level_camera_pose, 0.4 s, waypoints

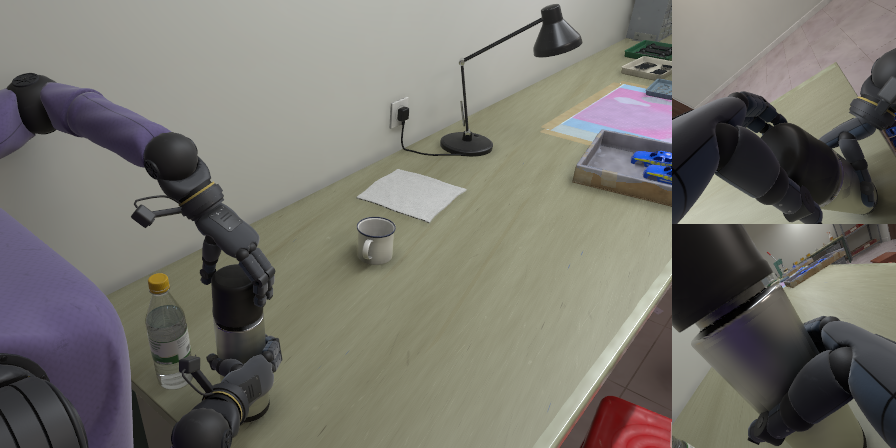R -148 654 694, -39 32 86, 91 0 41, 67, tips 17 -4 106, 26 79 107, 7 79 107. L -145 515 686, 0 100 0, -91 0 43, 83, tips 17 9 105, 26 -89 107, 7 -89 107. Camera 766, 0 51 86, 100 0 0
R463663423461532586591500541067t500500500i500500500m500500500 L464629422500600500409500543083t500500500i500500500m500500500

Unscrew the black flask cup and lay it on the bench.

R463664423461532586591501541053t501532501i500469493m500481498 L464629422500600499447500585083t499500500
